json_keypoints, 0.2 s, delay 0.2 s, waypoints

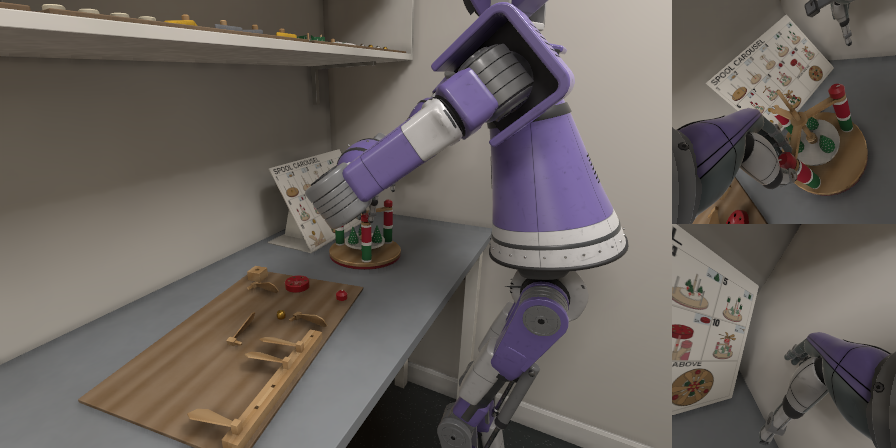R 490 -400 172, 27 -32 -91, 59 -69 42, 96, tips 15 -12 123, 21 106 124, 4 106 125, -13 107 122. L 376 -15 157, -2 -2 -100, -91 40 1, 24, tips 15 -27 125, 24 -65 126, 6 -66 125, -10 -40 66. Base. Camera -135 899 501, 53 -78 -33, -84 -54 -4
{"right": {"points": [457.6, -361.0, 280.8, 455.7, -359.6, 147.6, 523.9, -439.8, 196.3], "thumb": [14.9, -12.1, 123.0], "index": [21.1, 105.7, 124.2], "middle": [4.0, 106.3, 125.3], "ring": [-12.5, 106.7, 121.6]}, "left": {"points": [377.3, -12.6, 276.6, 355.5, -6.2, 156.7, 395.5, -23.9, 156.5], "thumb": [15.5, -27.0, 124.9], "index": [23.8, -65.3, 125.6], "middle": [6.3, -66.3, 125.0], "ring": [-9.8, -40.1, 65.8]}, "base": [0.0, 0.0, 0.000]}

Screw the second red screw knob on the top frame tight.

{"right": {"points": [457.0, -361.2, 281.0, 455.1, -359.8, 147.7, 523.2, -440.1, 196.4], "thumb": [14.9, -12.0, 123.1], "index": [21.1, 105.6, 124.2], "ring": [-12.6, 106.7, 121.6]}, "left": {"points": [377.8, -12.1, 276.3, 364.0, -6.4, 156.4, 387.4, -22.2, 156.3], "thumb": [15.5, -33.8, 122.9], "index": [23.5, -63.2, 125.0], "middle": [6.3, -65.5, 124.9], "ring": [-9.8, -40.0, 65.8]}, "base": [-0.1, 0.1, -0.001]}
